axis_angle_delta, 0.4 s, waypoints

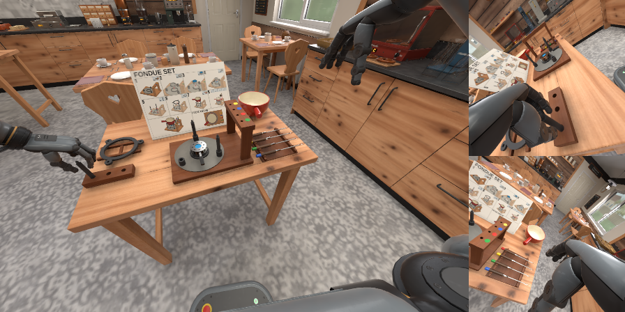R 512 -325 1160, 0 0 -100, 100 0 0, 96, tips 17 -13 122, 29 106 123, 6 107 125, -18 107 121. L 542 453 887, -1 -1 -100, -45 89 0, 26, tips 17 -26 124, 25 -68 125, 6 -68 125, -13 -40 66. Base. Camera 131 -11 1286, 70 -9 -71, -13 -99 0

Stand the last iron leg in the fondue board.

right position: 0.0 0.0 0.0
left position: 0.0 0.0 0.0; gripper: 1.4; thumb: 0.0 -0.8 0.0; index: 0.0 0.6 0.0; middle: 0.0 0.6 0.0; ring: 0.0 0.0 -0.1
base: 0.0 0.0 0.0
